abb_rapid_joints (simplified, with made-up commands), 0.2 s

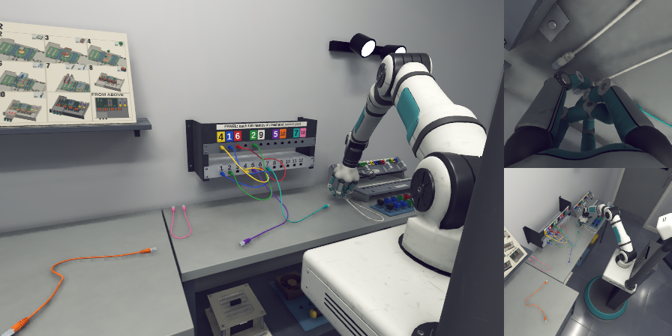R joints 32 52 76 10 41 -127, 665 -344 891, 22 0 -98, 4 100 1, 6, tips 0 -8 142, -14 5 115, 6 8 138, -8 13 140, 20 8 90. Torso joints 703. Base. Camera -144 447 1308, 87 -40 -27, -41 -91 2
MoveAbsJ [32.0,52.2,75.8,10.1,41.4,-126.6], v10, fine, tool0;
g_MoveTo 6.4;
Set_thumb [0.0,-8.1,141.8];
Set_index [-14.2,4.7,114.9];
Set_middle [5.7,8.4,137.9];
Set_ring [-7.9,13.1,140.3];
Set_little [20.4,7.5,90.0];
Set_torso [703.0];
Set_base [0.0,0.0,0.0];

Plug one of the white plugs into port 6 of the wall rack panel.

MoveAbsJ [32.0,49.9,77.3,8.9,42.0,-125.6], v100, fine, tool0;
g_MoveTo 0.0;
Set_thumb [0.0,9.0,128.0];
Set_index [-19.0,6.2,106.4];
Set_middle [-0.5,-2.3,128.9];
Set_ring [-4.4,-0.6,132.4];
Set_little [19.8,6.8,93.3];
Set_base [0.1,0.0,0.0];
